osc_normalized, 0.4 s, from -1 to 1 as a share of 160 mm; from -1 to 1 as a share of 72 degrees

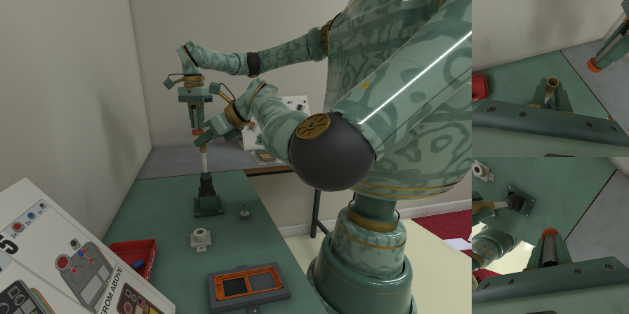R 506 -204 231, -1 0 -100, 78 -62 0, 22. L 480 -70 210, 73 -38 -57, -46 -89 -1, 17. Base. Camera 400 539 374, -2 -94 -33, -100 3 -2

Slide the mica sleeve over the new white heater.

[0.000, 0.000, 0.000, 0.000, 0.000, 0.000, 0.72, 0.001, 0.001, -0.035, -0.002, -0.003, 0.000, 0.77, 0.000, 0.000, 0.000]
